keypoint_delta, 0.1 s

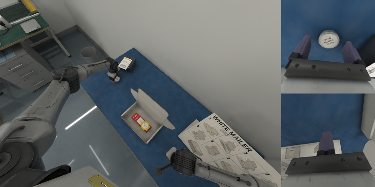R 165 673 -56, 0 100 0, -60 0 80, 0. L -204 783 518, 0 100 0, 41 0 91, 82. Base. Camera 820, 0 90 43, 100 0 0

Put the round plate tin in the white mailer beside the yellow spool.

R500500500 L500521499499500502499501502 B500500500
